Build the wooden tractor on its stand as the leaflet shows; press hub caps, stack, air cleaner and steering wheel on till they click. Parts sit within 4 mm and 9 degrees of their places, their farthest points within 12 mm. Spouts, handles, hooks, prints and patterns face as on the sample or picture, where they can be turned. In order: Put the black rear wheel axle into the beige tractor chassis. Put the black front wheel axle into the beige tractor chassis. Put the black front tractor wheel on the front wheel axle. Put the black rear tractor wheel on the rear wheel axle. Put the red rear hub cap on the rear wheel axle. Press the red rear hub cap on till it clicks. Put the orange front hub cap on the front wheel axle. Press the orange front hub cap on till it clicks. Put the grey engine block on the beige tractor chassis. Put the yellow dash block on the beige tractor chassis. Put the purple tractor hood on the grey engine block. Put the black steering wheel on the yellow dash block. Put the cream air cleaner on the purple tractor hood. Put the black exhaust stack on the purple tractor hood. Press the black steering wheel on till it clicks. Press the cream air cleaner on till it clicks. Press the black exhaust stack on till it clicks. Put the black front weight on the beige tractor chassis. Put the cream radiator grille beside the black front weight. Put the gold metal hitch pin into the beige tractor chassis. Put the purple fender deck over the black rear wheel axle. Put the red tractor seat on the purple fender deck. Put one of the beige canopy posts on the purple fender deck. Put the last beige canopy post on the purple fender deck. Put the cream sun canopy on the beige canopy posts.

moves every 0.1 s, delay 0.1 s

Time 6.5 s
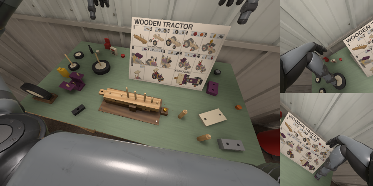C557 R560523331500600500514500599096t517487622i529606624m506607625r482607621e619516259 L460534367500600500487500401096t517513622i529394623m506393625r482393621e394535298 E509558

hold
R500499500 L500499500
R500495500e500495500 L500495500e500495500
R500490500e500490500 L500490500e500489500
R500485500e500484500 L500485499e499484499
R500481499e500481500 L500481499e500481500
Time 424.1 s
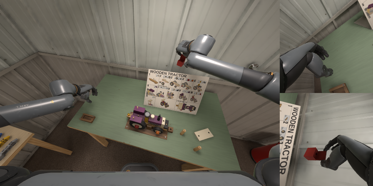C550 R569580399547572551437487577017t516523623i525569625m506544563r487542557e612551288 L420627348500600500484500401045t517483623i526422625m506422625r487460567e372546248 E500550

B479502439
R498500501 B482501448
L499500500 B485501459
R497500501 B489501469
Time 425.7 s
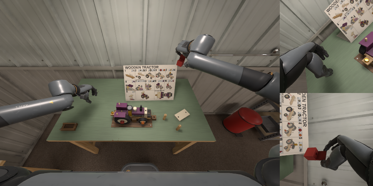C550 R569580399547572551437487576017t516523623i525569625m506544563r487542557e614551283 L420627347500600500484500401045t517483623i526422625m506422625r487460567e374545250 E500550

Rt504514497m500501500r500501499
hold
hold
R496499497500497500500
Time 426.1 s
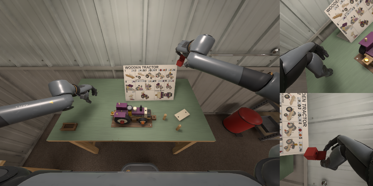C550 R568580399547572551437487576017t518523623i525569625m506545563r486543556e614551284 L419627347500600500484500401045t517483623i526422625m506422625r487460567e374545250 E500550

R491498494500494500500
R484496488500489500500
R477494483500485500500
R473493481500482500500
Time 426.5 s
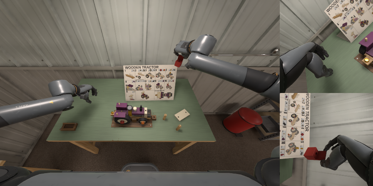C550 R562579395538572558426487566018t518523623i525569625m506545563r486543556e616549281 L419627347500600500484500401045t517483623i526422625m506422625r487460567e374545250 E500550

R472494481500481500500
R471494481500481500500
R471494481500481500500
R472494482500481500500
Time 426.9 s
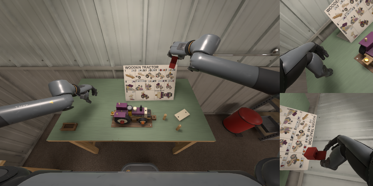C550 R550576388523572566412487546018t518523623i525569625m506545563r486543556e618546278 L420627347500600500484500401045t517483623i526422625m506422625r487460567e374545250 E500550

R472494481499480501500
R472493481499480501500
R471493482500481500500
R471494482500481500500
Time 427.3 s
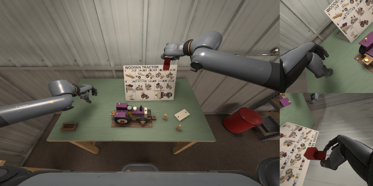C550 R538574380503572569403486519018t518523623i525569625m506545563r486543556e619541276 L420627347500600500484500401045t517483623i526422625m506422625r487460567e374545250 E500550

R472494482499481500500t502514497
R472494482499481500500
R471494482499480500500
R471494482500480500500
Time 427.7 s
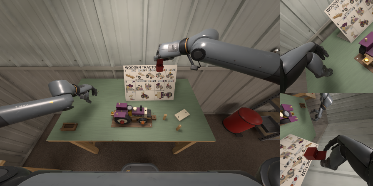C550 R525571372484572567401487491018t517523623i525569625m506545563r486543556e617538278 L420627347500600500484500401045t517483623i526422625m506422625r487460567e374545250 E500550

R471494482500480500500e493505512
R471494482499481501500
R471493482499481501500
R472494483500481500500
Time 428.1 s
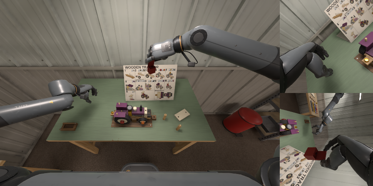C550 R512568364465572560408486463018t517523623i525568625m506545563r486543556e614540283 L420627347500600500484500401045t517483623i526422625m506422625r487460567e374545250 E500550

R472495483500481500500
R472499483499481500500
R472504484499481500500e482510521
R472512485500482500500e481511519
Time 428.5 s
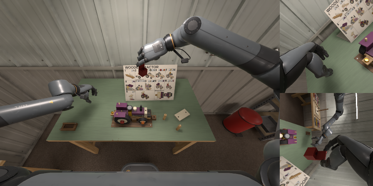C550 R500567356450572547422486439018t517523623i525568625m506545563r486543556e608545291 L419627347500600500484500401045t517483623i526422625m506422625r487460567e374545250 E500550

R473520485500483500500e479516518
R475530485500483500500e479521516
R476537486500484500500e479521514
R476545487500485500500e477523513
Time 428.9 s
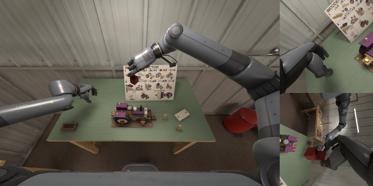C550 R488577348439572533441486421018t517523623i525568625m506545563r486543556e599552299 L420627347500600500484500401045t517483623i526422625m506422625r487460567e374545250 E500550

R476547487500485500500e475524512
R476548486500484499500e473523511
R476547486500484499500t501514497e470523510
R476547487500485500500e467523509
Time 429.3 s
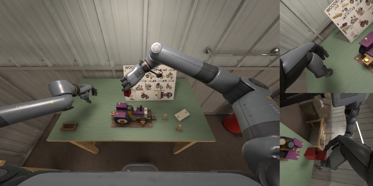C550 R477597342433572518461486409018t517523623i525568625m506545563r486543556e588562304 L420627347500600500484500401045t517483623i526422625m506422625r487460567e374545250 E500550

R476547487500485500500e465522507
R479543488500487500500e466518506
R482536490500489500500
R487525493500492499500
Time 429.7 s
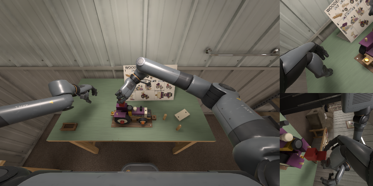C550 R467618336431572502483485403017t516523623i525568625m506545563r486543556e571573307 L420627347500600500484500401045t517483623i526422625m506422625r487460567e374545250 E500550

R492516495500495499500
R497507497
hold
hold
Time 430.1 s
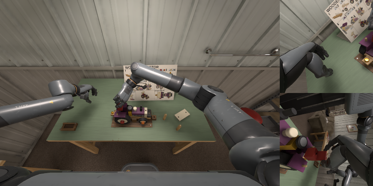C550 R465623334431572498487485402017t516523623i525568625m506545563r486543556e566575307 L420627347500600500484500401045t517483623i526422625m506422625r487460567e374545250 E500550

Rt504514498
hold
hold
R500500500
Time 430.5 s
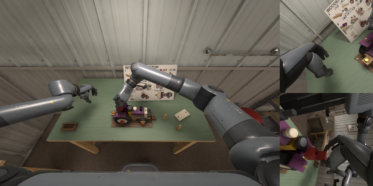C550 R465623334431572499487486402017t517523624i525568625m506545563r486543556e566575307 L420627347500600500484500401045t517483623i526422625m506422625r487460567e374545250 E500550

R500501500499500500500
R501503500498501499500
R501504500497501499500
R501505500497501499500
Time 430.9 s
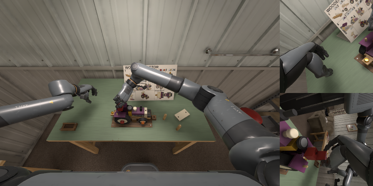C550 R465623334432573498486484402017t517523624i525568625m506545563r486543556e566575307 L420627347500600500484500401045t517483623i526422625m506422625r487460567e374545250 E500550

R500506500498501499500
R500509499499501499500
R500511499
R500515500
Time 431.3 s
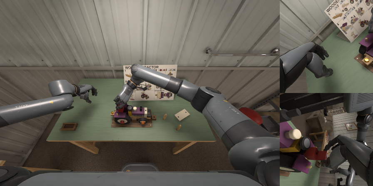C550 R465626334432574497484481403017t516522624i525568624m506545563r486543556e565576307 L420627347500600500484500401045t517483623i526422625m506422625r487460567e374545250 E500550

R500519499
R500519500
R500518500e495504499
R500514499e496502500
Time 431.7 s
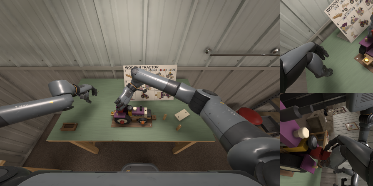C550 R465632334432574497484481403018t516522624i525568624m506545563r486543556e563579306 L420627347500600500484500401045t517483623i526422625m506422625r487460567e374545250 E500550

R501510499
hold
R500506499
hold
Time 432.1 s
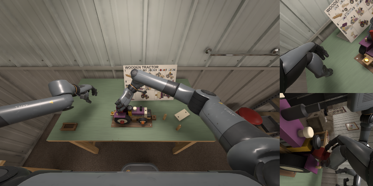C550 R465635334432573497484481403019t516521624i525568624m506545563r486543556e562579306 L419627347500600500484500401045t517483623i526422625m506422625r487460567e373545250 E500550

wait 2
R500502499
R500499500
R500495500
R500489500
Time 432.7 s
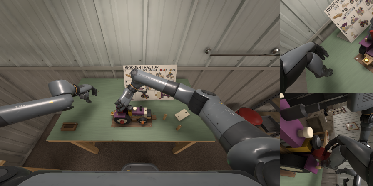C550 R465634334433574496484481403019t516521624i525568624m506545563r486543556e563579306 L420627347500600500484500401045t517483623i526422625m506422625r487460567e374545250 E500550

R500485500t505517496
R500484500
R500484499
R500484500t503515496
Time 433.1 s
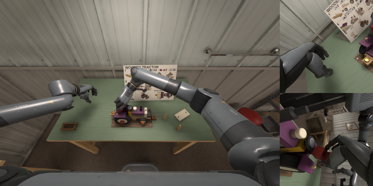C550 R465629334433574497484481403019t518522624i526569625m506545563r486543556e564577306 L420627347500600500484500401045t517483623i526422625m506422625r487460567e374545250 E500550

R500486500e503492503
R500488500
R500491500
R501495500
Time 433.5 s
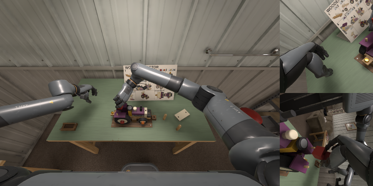C550 R465623334433574497484482403019t518522623i526569625m506545563r486543556e566574307 L420627347500600500484500401045t517483623i526422625m506422625r487460567e374545250 E500550

hold
Rt502515497
hold
hold
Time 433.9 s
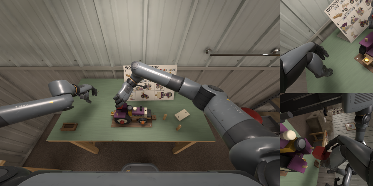C550 R465622334433574497484481403019t517522623i526569625m506545563r486543556e566574307 L420627347500600500484500401045t517483623i526422625m506422625r487460567e374545250 E500550

hold
R500497500
R500494500
R499489499
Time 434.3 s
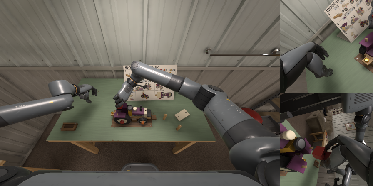C550 R465621334433574497484481403019t517522623i526569625m506545563r486543556e566574307 L420627347500600500484500401045t517483623i526422625m506422625r487460567e374545250 E500550

R497486498501502500500
R492487497502506500500
R486492494503510500500
R481496492504514499500e512495499
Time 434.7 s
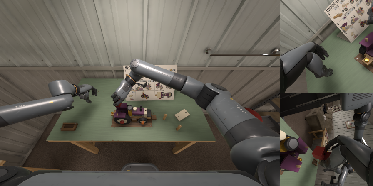C550 R462616334433574502478483404019t517522623i526569625m506545563r486543556e568573308 L420627347500600500484500401045t517483623i526422625m506422625r487460567e374545250 E500550

R477499490505517499500e511492500
R476501490505519499500
R475503489505519499500
R475509490505518499500
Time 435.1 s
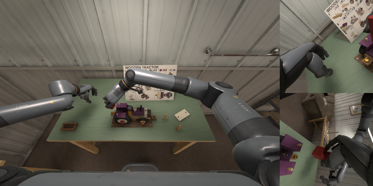C550 R453617330438574524454490411019t517522623i526569625m506545563r486543556e572570308 L420627347500600500484500401045t517483623i526422625m506422625r487460567e374546250 E500550

R475516491505518498500
R477523492505517498500
R479528491504514499500
R479535490504514499500e483546487
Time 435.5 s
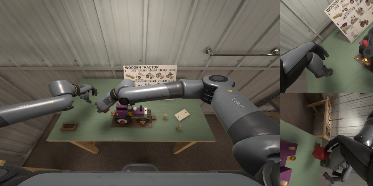C550 R443624327449574543434498425018t517522623i526569625m506545563r486543556e568564310 L420627347500600500484500401045t517483623i526422625m506422625r487460567e374546250 E500550

R478544490504516498500e480572473
R478550491504517497500e474576462
R477552492505517497500e468568455
R478550493505516497500
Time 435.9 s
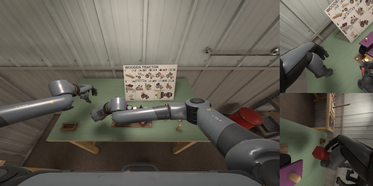C550 R434642324462573557419503441018t517522623i526569625m506545563r486543556e559588301 L419627347500600500484500401045t517483623i526422625m506422625r487460567e373545250 E500550

R481545493504514497500
R486534494503511497500
R491522496502508498500
R496513498
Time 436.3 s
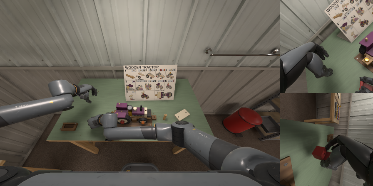C550 R427658321476571566410509457018t517522623i526569625m506545563r486543556e546605284 L420627347500600500484500401045t517483623i526422625m506422625r487460567e374545250 E500550

hold
hold
hold
hold
R500502500
